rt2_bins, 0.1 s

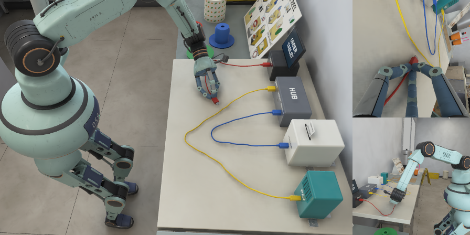R 493 142 14, 29 -80 -52, -73 -54 42, 2, tips 0 -8 145, 8 5 146, -7 8 147. Base. Camera 434 -619 812, -8 63 -78, 100 5 -5

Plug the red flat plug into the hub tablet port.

0 128 128 130 128 128 128 255 128 128 128 128 128 128 128 128 128 128 128 128
